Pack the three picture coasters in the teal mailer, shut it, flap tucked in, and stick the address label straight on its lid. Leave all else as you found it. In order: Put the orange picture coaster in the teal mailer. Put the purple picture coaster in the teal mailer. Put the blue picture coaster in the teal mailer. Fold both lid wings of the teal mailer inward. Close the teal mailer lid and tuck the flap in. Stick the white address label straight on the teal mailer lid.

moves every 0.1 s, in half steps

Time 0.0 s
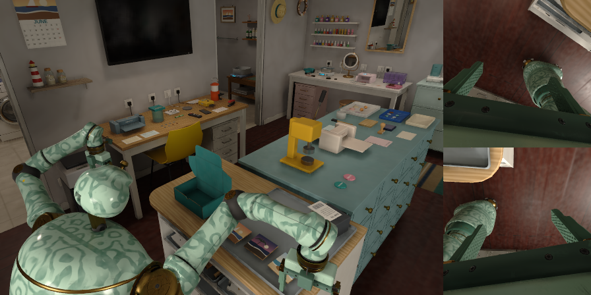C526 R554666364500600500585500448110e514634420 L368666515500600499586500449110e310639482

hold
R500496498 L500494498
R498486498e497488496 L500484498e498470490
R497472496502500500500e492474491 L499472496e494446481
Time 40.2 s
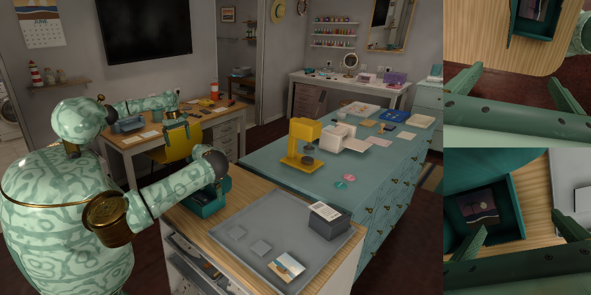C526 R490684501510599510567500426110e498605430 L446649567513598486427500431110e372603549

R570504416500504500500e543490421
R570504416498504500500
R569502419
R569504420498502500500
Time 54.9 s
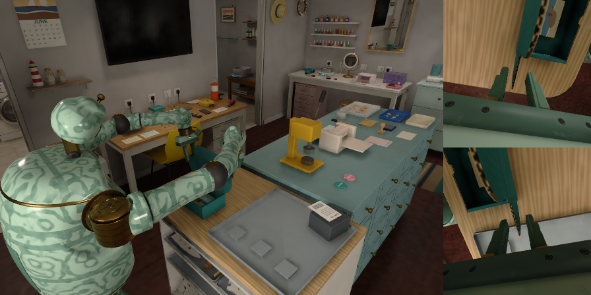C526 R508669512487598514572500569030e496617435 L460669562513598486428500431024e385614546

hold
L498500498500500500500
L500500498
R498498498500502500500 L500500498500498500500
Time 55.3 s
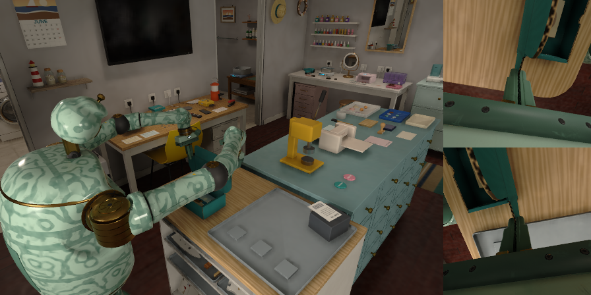C526 R508669512487598514572500569002e496617435 L460669562513598486428500430002e385614546

R495500497502510500500 L497500494502488498500
R491500494502522498500 L492500489504478497500
R486500490504530497500 L490500488503472495500e468484512
R484500489504536497500 L489500486503466495500
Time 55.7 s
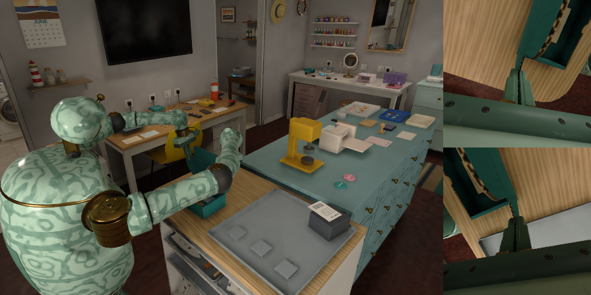C526 R506669511492598519583496555002e499616430 L458669560517598491442503419002e380612548

R484500491504538499500 L491500483503464493500
R484500491504538499500 L491500483501464494500
R482500491504538499500 L491500481501462494500
R482500493506538499500 L493500481501462492500
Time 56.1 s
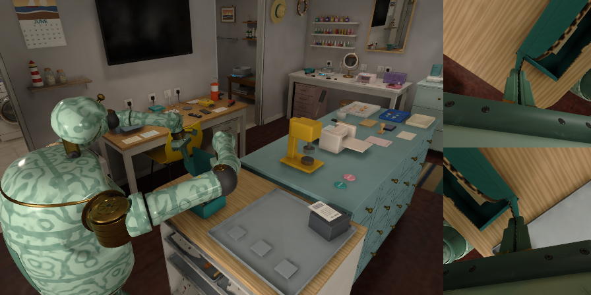C526 R503670509500597524596493529002e503613424 L456670557523597499468507406002e373609550

R482500493506536499500 L493502483501464492500
R481500495504536499500 L495502483501464492500
R481502497506538499500 L495502483501464492500
R481502495506538501500 L496502480501464492500
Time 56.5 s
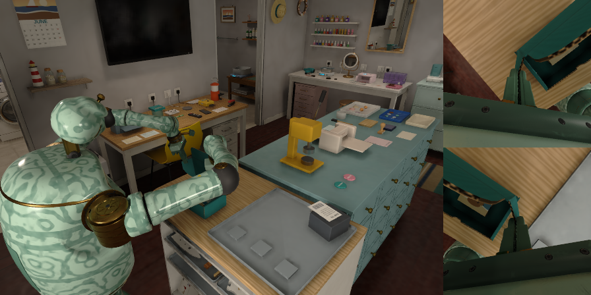C526 R500670508509595528600490500002e504610421 L455670554527596508496509401002e369607550

R481502495506536501500 L496502480500464490500
R481502497508536501500e495478505 L496502480500464490500e496482499
R479504498508536499500 L496504480500464488500
R479504498510534498500 L498504478500466488500
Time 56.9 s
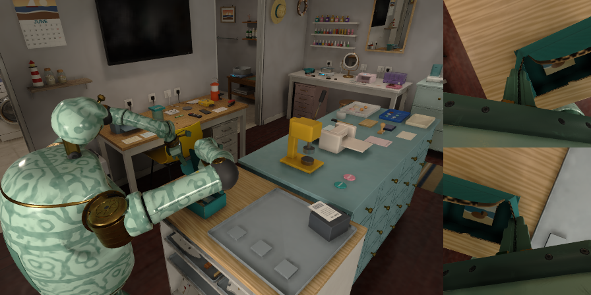C526 R496671507519593532595490472002e503606421 L454671550531594517525510404002e368604550

R479506498510534500500 L498504480501466486500
R480504500510534500500 L500504480501466486500
R480504502512534500500 L500504480499466484500
R480506502512534500500 L503504481499468484500
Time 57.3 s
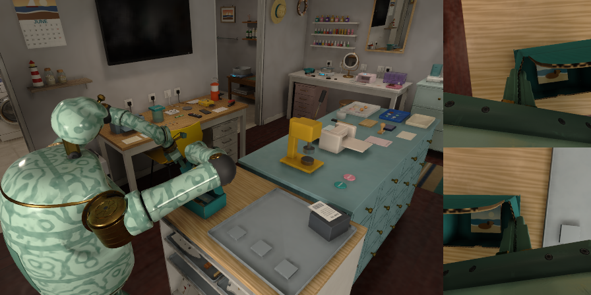C526 R492672506529590534584494446002e502603423 L453672546534590527551507414002e369602550

R482506503513534502500 L503506481499468484500
R482506503514532501500 L503506481499468484500
R482508501514528499500 L503506481501472482500
R482510499517524495500 L501510482502476479500
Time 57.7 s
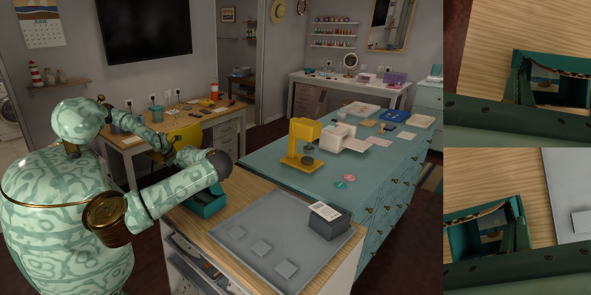C526 R489674507538585537569501427002e500602426 L453674543536585537570501429002e371602549

R481516493520514486500 L494516481512488476500
R480522489522504478500 L486522480520498474500e501522504
R481528487524500473500 L486526478523502471500
R483530487523498471500 L488528480523502471500
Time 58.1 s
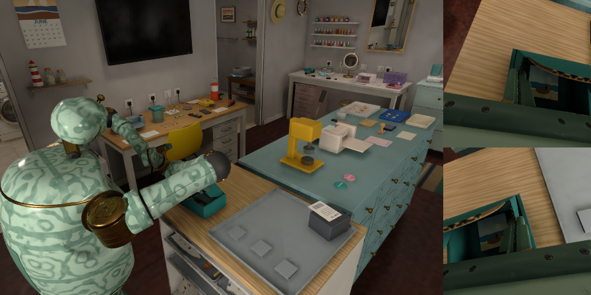C526 R486678504551572547565504424002e498604429 L451678540548572550573498432002e372607550

R484532489523498471500e498562521 L491530481523504471500e497580509
R484532493525498471500e502594512 L493530483523504471500e487604508
R487534494525498471500e501612504 L493530483523504469500e482614501
R489532496525498471500e497616494 L495530485523504471500e479610494
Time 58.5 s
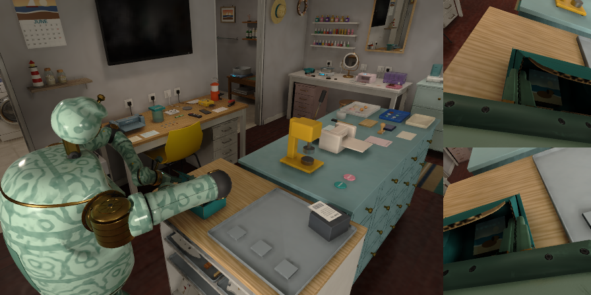C526 R483686501564547561566505425002e499622431 L448686538562546564573497432002e371627551

R491528497522498474500e490606492 L496528487520504474500e479594487
R492520499516500479500e488582490 L498520488515504481500e481568487
R496504503501500494500e498540486 L501502492503504495500
R501484506487500508500e509502482 L503484495490504512500
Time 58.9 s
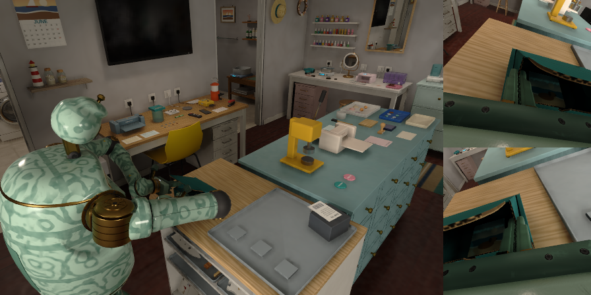C526 R482689501568535564567506426002e498639428 L447689537565535567573496431002e367642549

R503474508479500518500e517484481 L508472499482504522500
R506472509477498520500e515480483 L508472501480506522500
R506474511479498518500 L508474501480506522500
R506476511480500516500 L510476500483504519500
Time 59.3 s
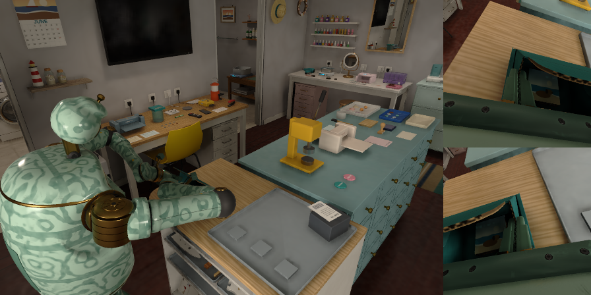C526 R484683502560557556566505425002e502634424 L449683538557557559573497432002e367630551

R503484508487500508500 L508484499490504510500
hold
hold
R497500505500498498500
hold
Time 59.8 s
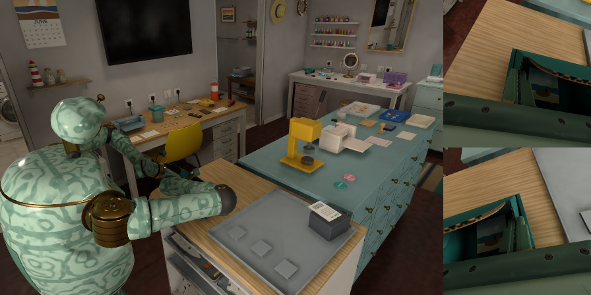C526 R484682503558560555566505425002e502631423 L449682539555560558573497432002e367627552

hold
R498498502498498498524 L503496493500504500534
hold
hold
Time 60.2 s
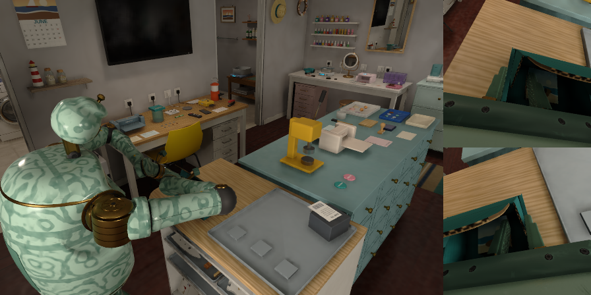C526 R484682503558561555566504425026e502631424 L449682538556560557573497431036e368627551

R500500500500500498500
R498498498 L498498500
R490490492 L490490492
R483482483 L483480483
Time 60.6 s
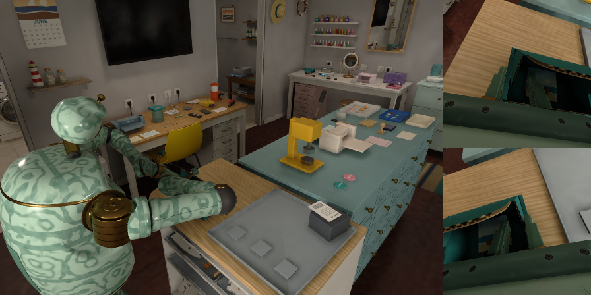C526 R483680502558560555566504425026e502631424 L448681536556560556572497431036e367627552

R475474476 L475472476
R476472470 L473470472500502502500
R504482455499496506500 L481474471506510509500
R538496440501494514500e543482409 L493476471513520516500e516472499
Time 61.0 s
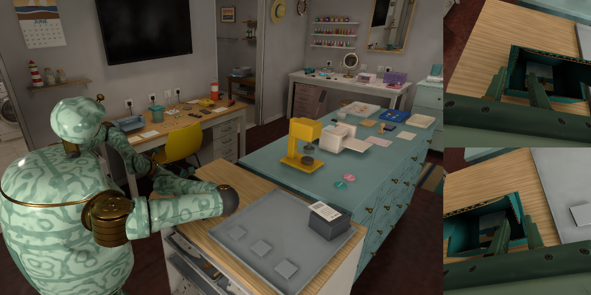C526 R481676494555562556568506427026e504629420 L443675531557561555568502427036e366625552

R559506445500490522500e544482384 L503480471518524519500e520468496
R560512463501488526500e532486384 L506484475518524521500
R548512495501486530500 L504484479518524521500
R536512522500484533500 L504484479516524521500
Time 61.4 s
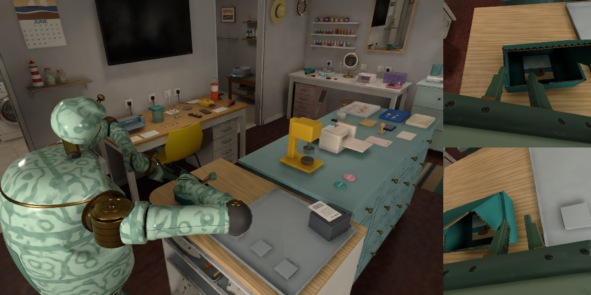C526 R493679489536571560571521433026e511626397 L445671525557563552551522417036e370618551

R531510537500484533500 L504484477516524521500
R529510539502484532500 L506484477516524521500
R528508542502484532500 L504484477516524521500
R528510542502484532500 L504484475518524521500
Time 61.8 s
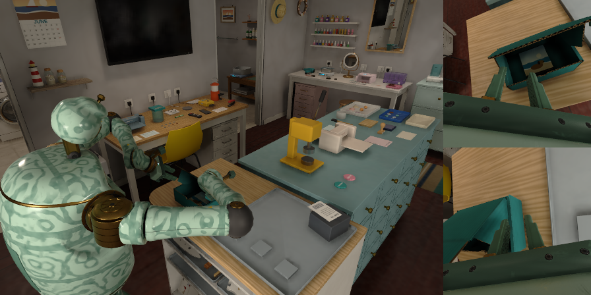C526 R499681497510577563572538442026e512625394 L446667520556567549530539413036e375612550

R526508542502484534500 L504484477518526521500
R528508542502484534500 L504486477516524521500
R528506542502484532500 L504486477516524520500
R528506542502484532500 L504484479516524520500
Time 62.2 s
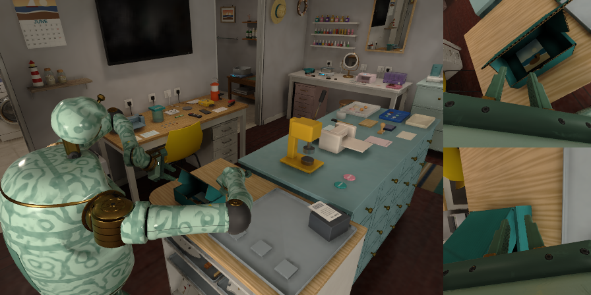C526 R506683506483575563566556450026e511627400 L447664515554570547506552415036e379606547

R524508544502484532500 L506484479516524521500
R519512547501484530500 L508482478516524521500
R504524556501486528500 L515482479516524521500
R487534563502490522500 L519480482516526521500
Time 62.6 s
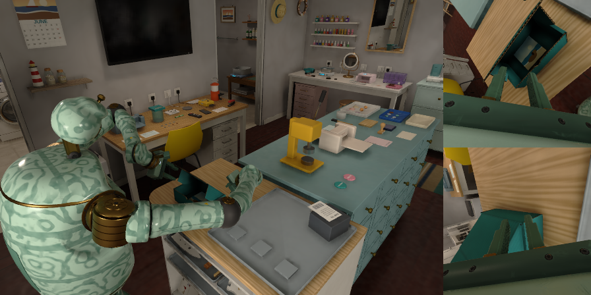C526 R509687518459568561557571458026e505637416 L450660510551573545481561423036e384600544

R467540563502494512500 L528478485516526520500
R455544557501498504500 L536476485518524519500
R454542547 L540476485518524519500
R456538536 L542476486516524520500
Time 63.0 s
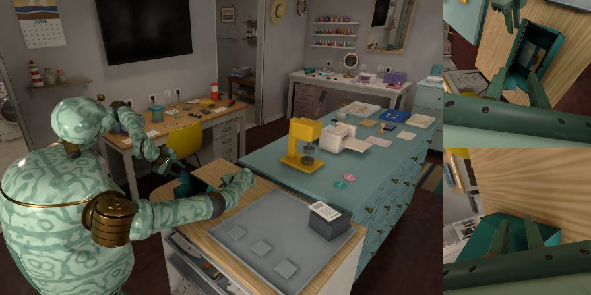C526 R499696529455566560555574460026e493643433 L458655507548575545458565437036e390596539

R465526519 L542484495516522520500
R476514504 L541496501513518516500
R489504498 L534512508508512509500
L525526514
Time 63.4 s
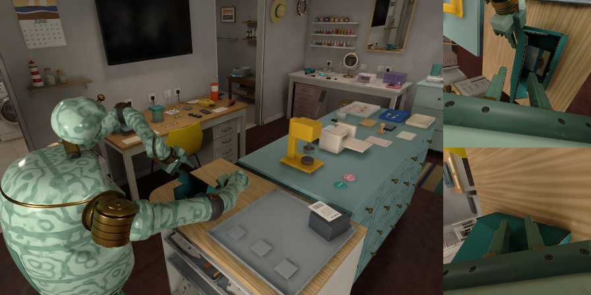C526 R495699531456566561555573460026e492645433 L467656509545577545444564447036e395597536

L517530517
L513526514
L508514509
L502502502500500498500
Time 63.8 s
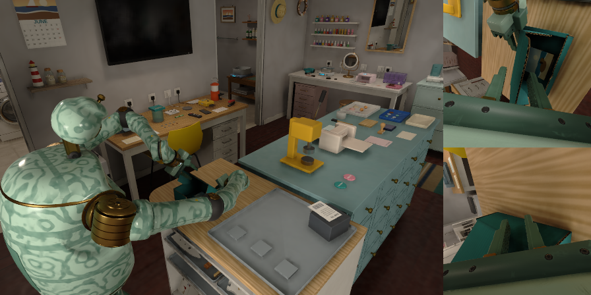C526 R495699531456566560555573460026e492645433 L469661511546577545444564447036e396602537

hold
hold
L500500500500500500464
hold
